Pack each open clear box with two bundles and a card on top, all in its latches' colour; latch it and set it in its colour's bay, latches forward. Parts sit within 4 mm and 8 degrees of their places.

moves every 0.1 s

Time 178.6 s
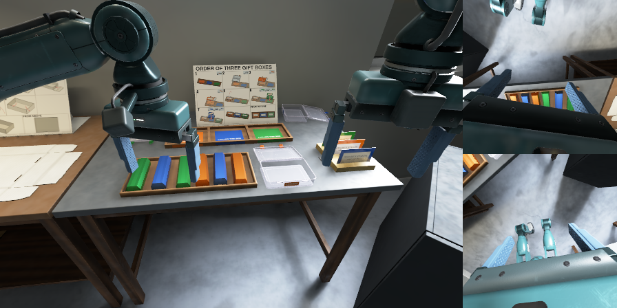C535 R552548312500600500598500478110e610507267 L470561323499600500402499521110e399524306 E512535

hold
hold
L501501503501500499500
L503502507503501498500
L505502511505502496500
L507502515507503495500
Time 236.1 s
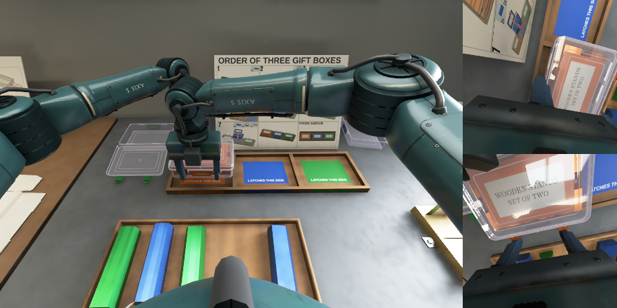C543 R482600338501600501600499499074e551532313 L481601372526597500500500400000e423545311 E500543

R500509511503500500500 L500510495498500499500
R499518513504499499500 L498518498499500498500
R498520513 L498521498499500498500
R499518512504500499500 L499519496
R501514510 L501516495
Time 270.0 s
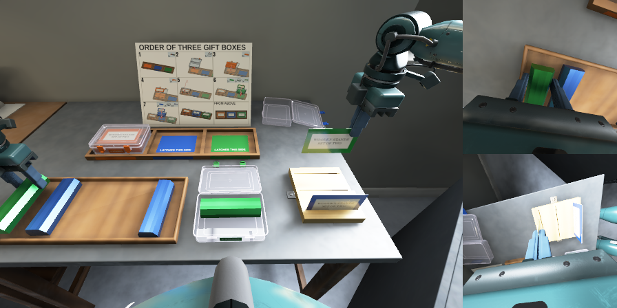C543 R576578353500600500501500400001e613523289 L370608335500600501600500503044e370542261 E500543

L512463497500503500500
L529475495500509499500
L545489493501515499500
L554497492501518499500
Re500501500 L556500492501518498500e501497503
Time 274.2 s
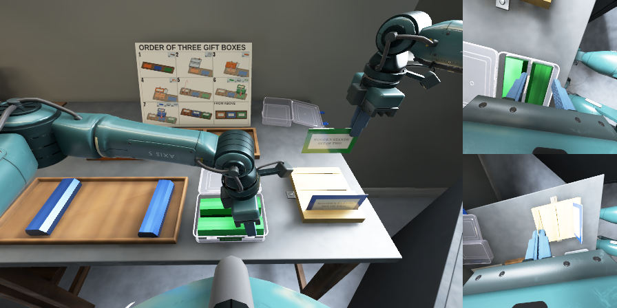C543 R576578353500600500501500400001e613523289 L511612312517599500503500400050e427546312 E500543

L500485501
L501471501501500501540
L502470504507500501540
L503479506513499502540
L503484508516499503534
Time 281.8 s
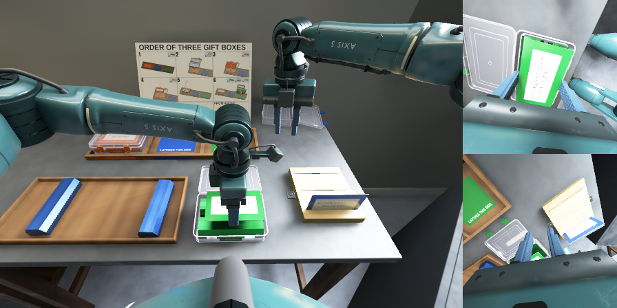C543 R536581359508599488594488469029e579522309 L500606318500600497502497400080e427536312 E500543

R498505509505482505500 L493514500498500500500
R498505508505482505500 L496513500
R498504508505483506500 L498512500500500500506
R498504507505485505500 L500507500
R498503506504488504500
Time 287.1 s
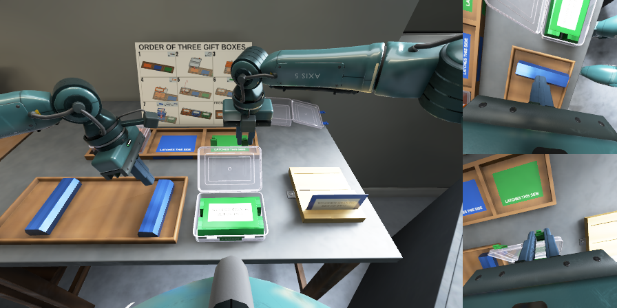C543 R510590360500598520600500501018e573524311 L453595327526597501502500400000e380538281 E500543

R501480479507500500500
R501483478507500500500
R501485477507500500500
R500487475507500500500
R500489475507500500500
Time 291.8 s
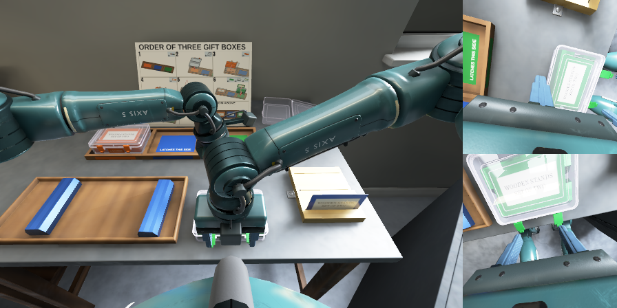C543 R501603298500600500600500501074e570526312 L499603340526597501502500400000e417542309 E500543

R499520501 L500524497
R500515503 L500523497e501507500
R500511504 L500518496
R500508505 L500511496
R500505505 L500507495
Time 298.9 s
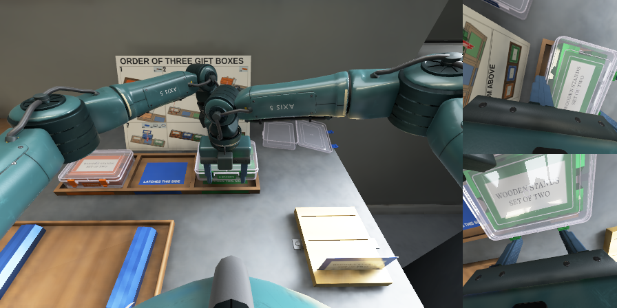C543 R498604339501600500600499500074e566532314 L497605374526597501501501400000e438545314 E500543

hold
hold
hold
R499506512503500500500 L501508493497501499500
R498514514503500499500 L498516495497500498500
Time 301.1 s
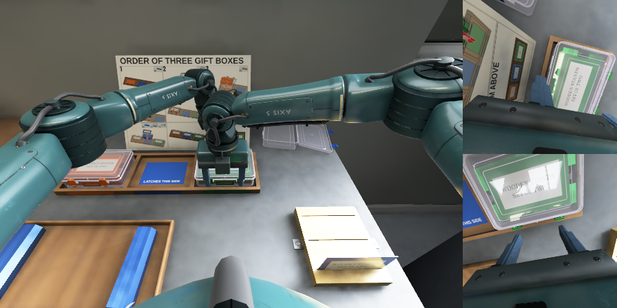C543 R497604337501600501600499501074e565532313 L496608377527596502502502400000e440547313 E500543

R500454495 L500463500
R500459495 L500465500
R500469496 L500474500
R500483498 L499487500
hold
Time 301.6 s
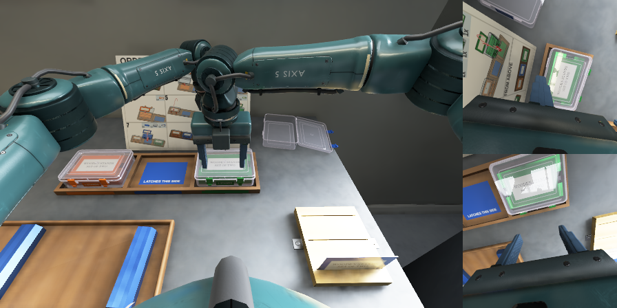C543 R497586335501600501600499501074e567523312 L496593377527596502502502400000e438539314 E500543

R500500500 L500500500
hold
R501500501500501500460 L498500499
R506502506499505501460 L487497492
R513504512497511503460e512502499 L474495483
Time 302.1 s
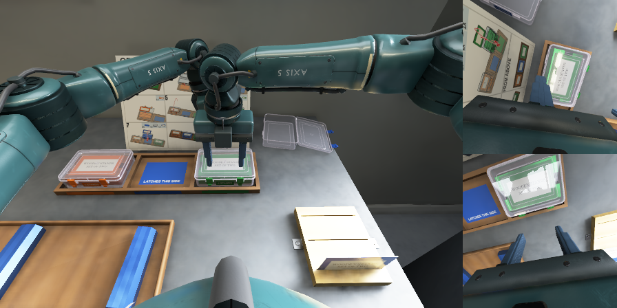C543 R498586336501600501600499498061e567523312 L493592376527596502502501400000e435539313 E500543

R517505516496515504460 L464492476
R519506518496518504466 L459491472
R519506518496518505500 L457491471
R520506520497519505500 L455491471
R521505520497519505500 L455491470
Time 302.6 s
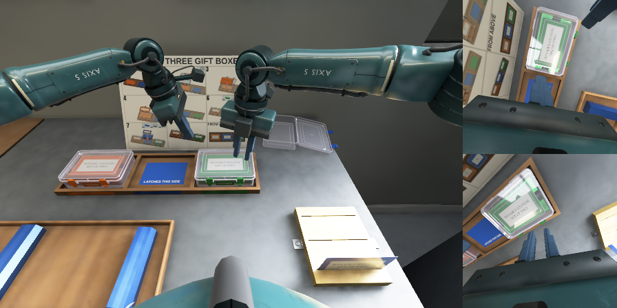C543 R508589346491599495594507466018e576527311 L472588361527596502502502400000e407537305 E500543

R520506519496518504500 L456491470
R520506520496518504500 L456491470
R520506520496518505500 L456491471
R520505520496518505500 L456491471500501500500
R519505519497518504500 L458491471
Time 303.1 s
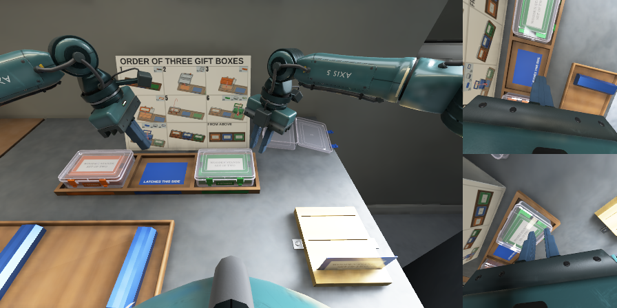C543 R520593357479597492574510434018e583532309 L447583344528596502502502400000e385537287 E500543

R519506520497519504500 L463492475
R520506520497519505500 L471494481e482495473
R521506520496518505500 L484497489e492496487
R520505520496518505500
R519505521496518504500 L499500500
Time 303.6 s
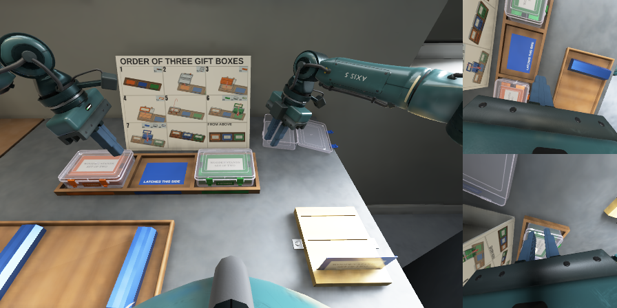C543 R529595367469595494549510413018e587536308 L437581337528596502502502400000e377536276 E500543

R520506521496518504500
R520505521497518504500
R520506520497519505500
R520506520497519505500
R520506521496518504500
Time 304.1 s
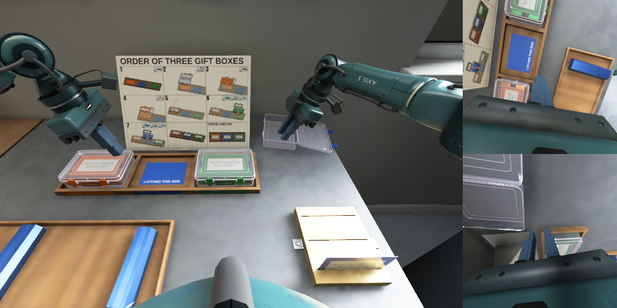C543 R541599379459591500513506401018e588541308 L437581337528596502501501400000e377536276 E500543

R518508520496518504500
R516511517497518504500
R511514512497516504500
R507515508498512503500
R503510504499507502500
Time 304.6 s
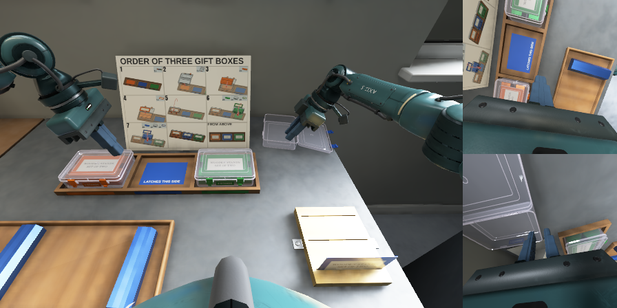C543 R547605386454589507485500401018e585546309 L437581337528596502502501400000e377536276 E500543

hold
hold
hold
R500510501
R501520502500501499500
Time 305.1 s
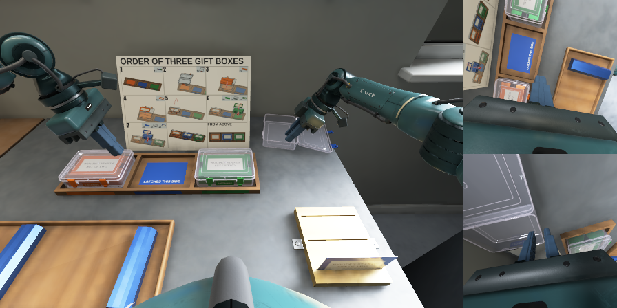C543 R548608386454588507484500401018e585547309 L437581337528596502501501400000e377536276 E500543

R500525501
R500521500
R500513500
hold
hold
R500500500500500500482
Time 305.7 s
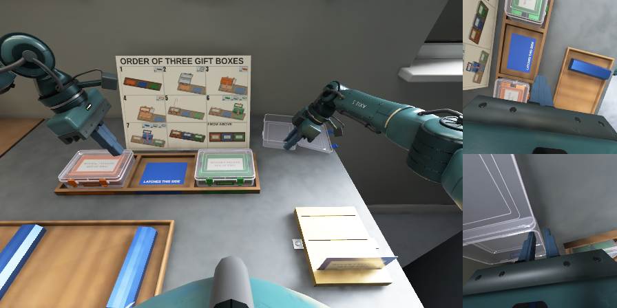C543 R548615387454589508483500401018e582552309 L437581337528596502501501400000e377536276 E500543

hold
hold
hold
hold
hold
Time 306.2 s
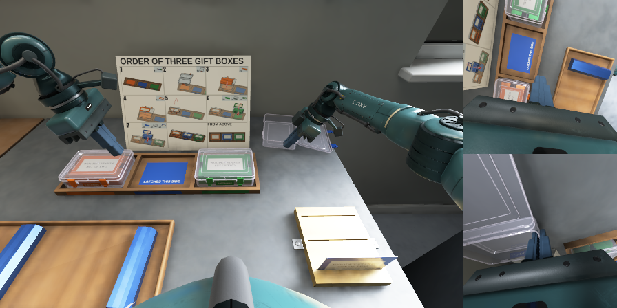C543 R548615387454589508483500401002e582552309 L437581337528596502501501400000e377536276 E500543

R500483500
R500465500
R501450500
R501448498500499500500e511471497
R506456492500495500500e512475496
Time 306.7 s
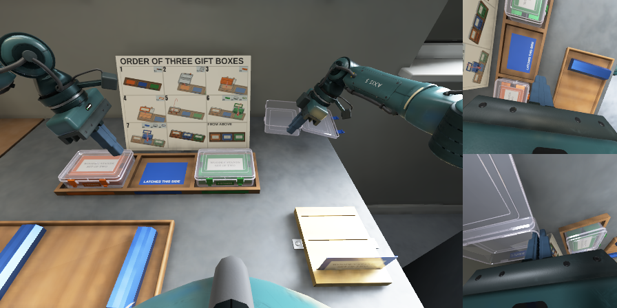C543 R548597386455589508483500401002e587542309 L437581337528596502501501400000e377536276 E500543

R511468485500490501500e515482494
R515482480500486501500
R516491478500482500500
R518497476500481500500
R519499475499481500500
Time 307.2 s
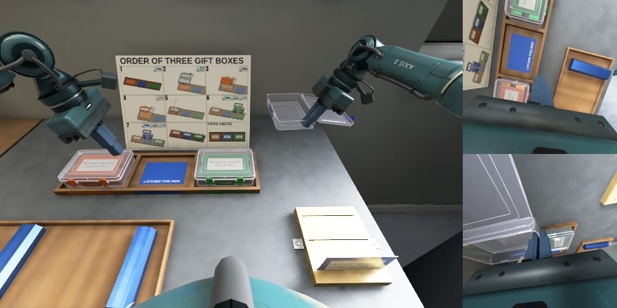C543 R556587376454588495510500401002e595536305 L437581337528596502502501400000e377536276 E500543

R520500474499481500500
R520500474500481500500
R521500473500481500500
R520500474500481500500
R517500475500481500500
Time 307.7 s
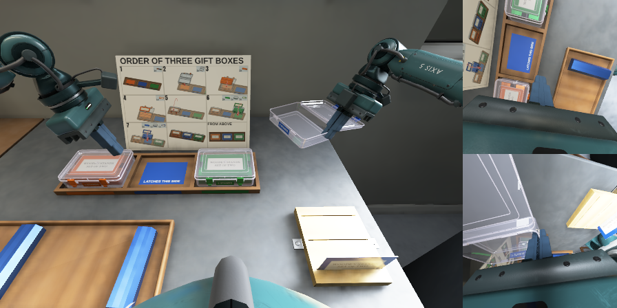C543 R565587363457588481541500409002e603537299 L437581337528596502501501400000e377536276 E500543

R513499475500481500500
R507499475500481500500
R499500476499481500500
R490500476499481500500
R483500475500481500500
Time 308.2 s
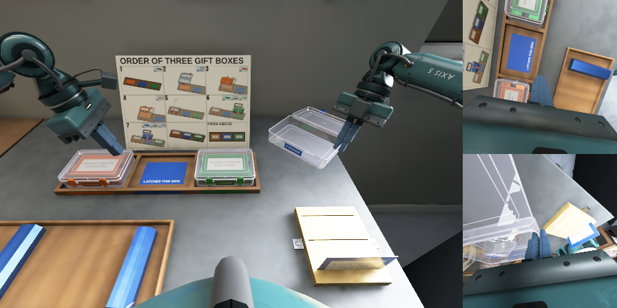C543 R568587348468588465573500432002e608536296 L437581337528596502502501400000e377536276 E500543

R478499476500481500500
R475499477500481500500
R473500478500481500500e494494504
R473500477500481500500e493495505
R473499477499482500500
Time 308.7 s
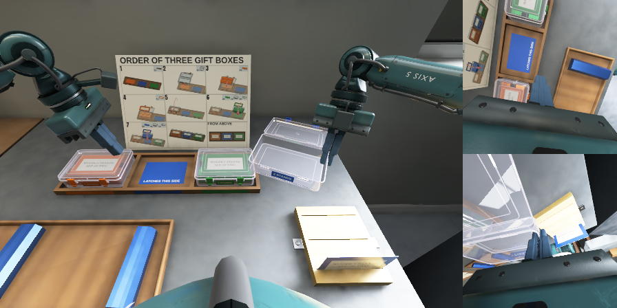C543 R555587336483589457592499461002e606534297 L437580337528596502501501400000e377536276 E500543

R473500477499481501500
R473500478500481501500
R474500478500482500500
R477500481500484500500
R482500485500487501500
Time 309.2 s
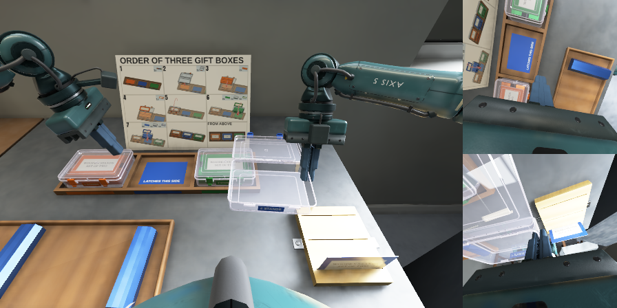C543 R541587324498588453600499494002e599534302 L437580337528596502502501400000e377536276 E500543

R490500492500493501500
hold
hold
hold
B496502500
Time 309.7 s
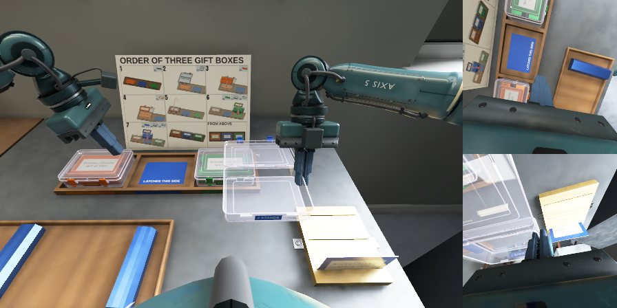C543 R539587322500588453600500500002e598535303 L437580337528596502501501400000e377536276 E500543

B486507500
B473513500
B460520500
B452524500
R499499499 B449525500
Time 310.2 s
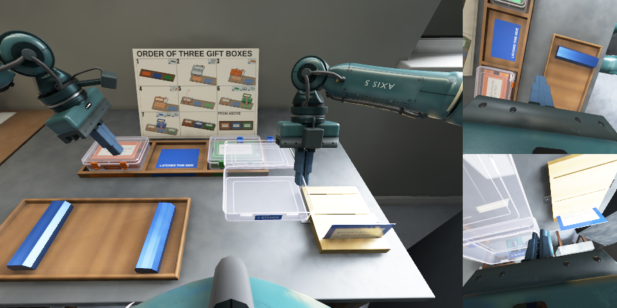C543 R539587322500588453600500500002e599535306 L437580337528596502501501400000e378536279 E500543

B452524500
B458521500
B469515500
B483508500
hold
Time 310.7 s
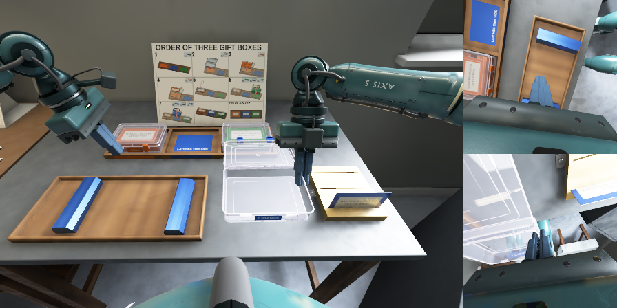C543 R539587322501589454600499500002e598535304 L437580337528596502502502400000e377536277 E500543

hold
hold
hold
hold
hold
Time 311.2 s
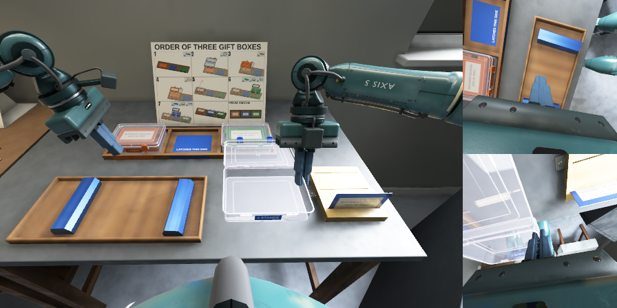C543 R539587322500588453600500500002e598535303 L437580337528596502502501400000e377536276 E500543

R498515502 L504503499499495501540
R497532503500499500500 L509507498498489501540
R497544503 L512510498498485502540
R497547503 L513511497497483502540
R498540502 L514511496497483502534
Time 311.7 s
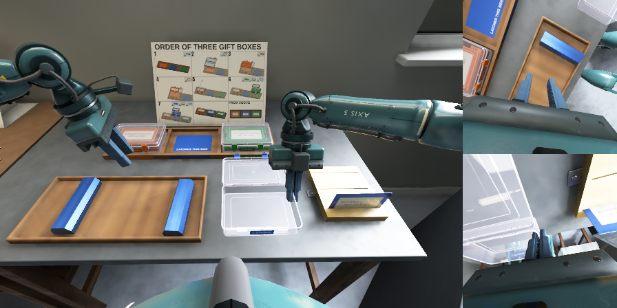C543 R537606323501588453600499501002e595543305 L442585336524597504525498403035e378536278 E500543

R499530501 L514511497497483502500
R500521500 L513511497497482502500
R500516500500499500520 L513511496497482502500
R500508500 L514511496497483502500
L514511497497483502500
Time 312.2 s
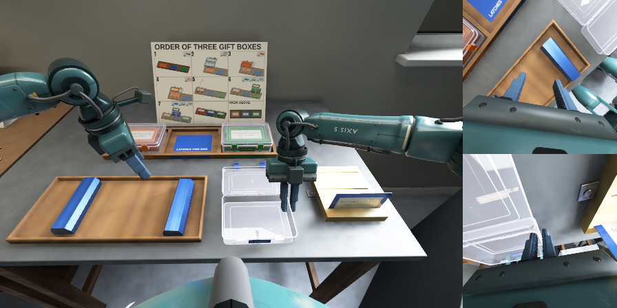C543 R537615324502588453600499502015e593548305 L449591334518598506555495416056e381537282 E500543

R500500500 L514511497497482502500
L513511496497482502500
L513511496497483503500e509497511
Re501496500 L514511496497483503500
L514511496497482502500
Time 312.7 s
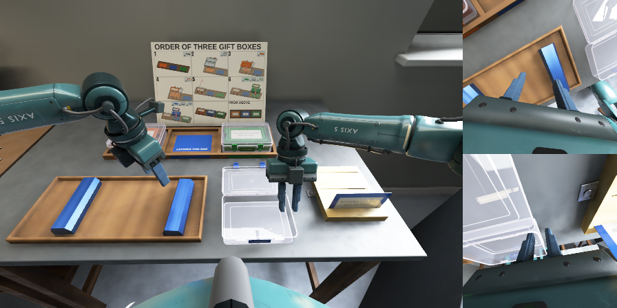C543 R537615324502588453600499502022e593548305 L456596332511599506577495436056e386536289 E500543

L513512496497482502500
L513511496497483502500
L514511496497483502500
L513511496497482502500
L512512496497482502500
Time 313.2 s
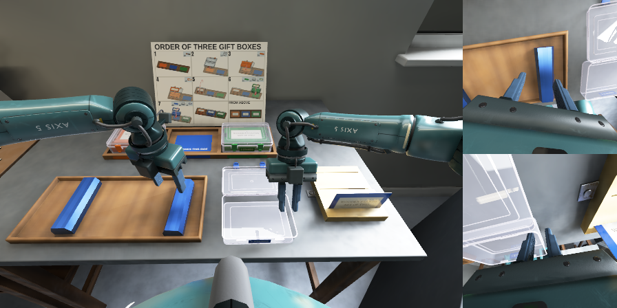C543 R537615324502588453600499502022e593548305 L463602330506600503594496465056e393538295 E500543

L510514496497483503500
L509515497497483503500
L507512499498485502500
L505510499499488501500
L502506499
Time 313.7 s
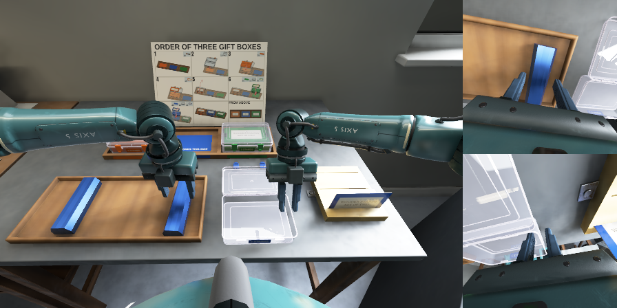C543 R537615324502588453600499502022e593548305 L467609328501600500600499495056e399541300 E500543

L500502499500498500500
L500500500
hold
L500501500
L499507500
L499514501499499500500
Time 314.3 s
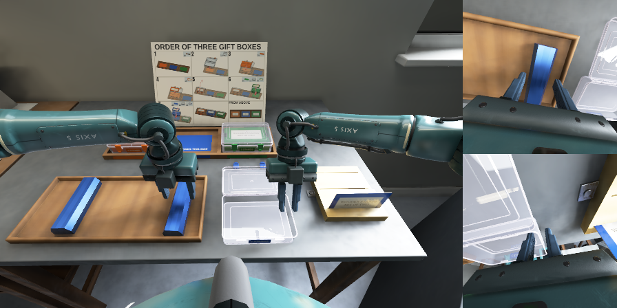C543 R537615324502588453600499502022e593548305 L467610328501600500600499495056e399542300 E500543

L499517501
L500514500
L501508500
hold
L500501500
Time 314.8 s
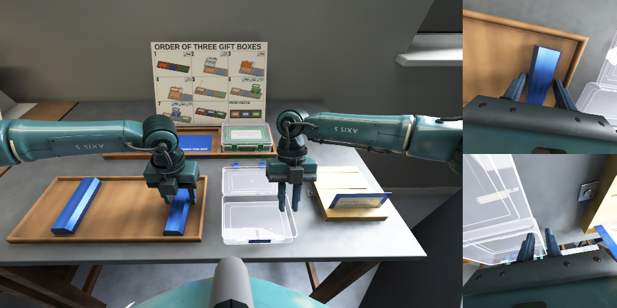C543 R537615324502588453600499502022e593548305 L467616329501600499600499496056e399545300 E500543

L500500500500500501496
hold
L500500500500500500496
L499500500500500500496
hold
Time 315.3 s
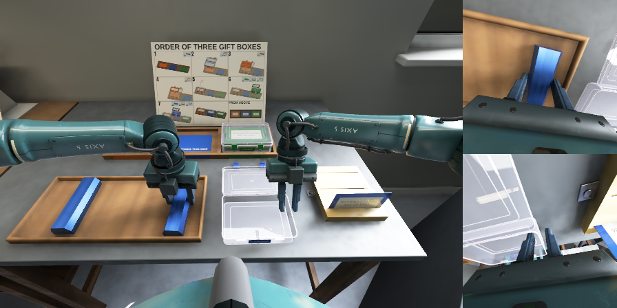C543 R537615324502588453600499502022e593548305 L467616329500600499600500496048e400545300 E500543

L500500500500500500496
hold
L501500500500500500496
hold
L500500500500500500496
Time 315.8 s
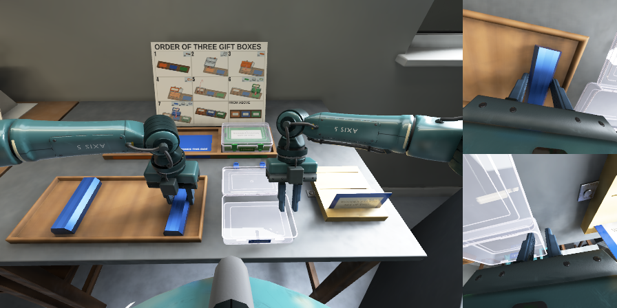C543 R537615324502588453600499502022e593548305 L467616329500600499600500496044e400545300 E500543

hold
L500500500500500500505
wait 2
R500483500 L500485500
R501466500501501500508 L501471500500501500500
R505462500502506499500 L505467499501504500500e500482502
R509467500502511498500e508490497 L511473498500507500500e506484504
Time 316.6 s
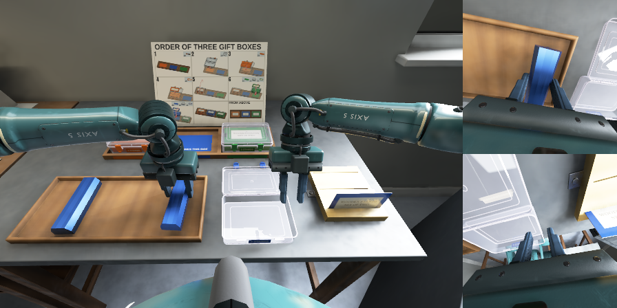C543 R538604324500589454600499498030e596543304 L468607329500600500600500494044e400540300 E500543

R512474500503515497500 L516484498500512500500
R514480499504517496500 L518494499500516500500
R515483500505518495500e519480486 L519498498500518500500
R515484500505518495500e518481486 L521499498500519500500
R517487500504518496500e519488484 L521500498500518500500
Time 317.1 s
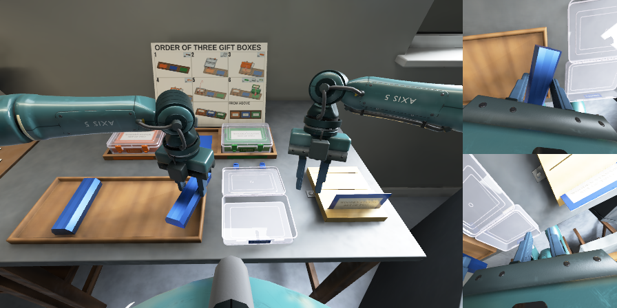C543 R544594324495592462595493471030e606536297 L476603328500600500595500469044e407539305 E500543

R519491500504518496500e519493483 L522501497500518499500
R521493500504518495500e519495482 L522501497500518499500
R522496499504518495500e518494481 L522500498501518500500
R523498500505518496500e518496480 L522500498501518500500
R524500500505518496500 L522500497500518500500
